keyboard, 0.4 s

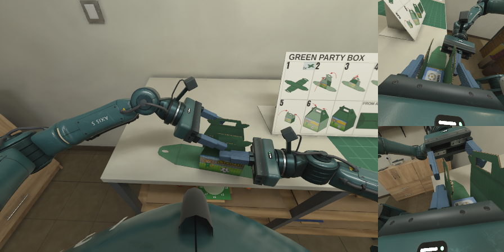R 93 330 219, -97 12 23, 23 -1 97, 0. L 86 291 267, 90 43 -11, -12 0 -99, 82. Base. Head 2 45. Camera 1300, 0 71 71, 100 0 0

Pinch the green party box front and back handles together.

L> x8
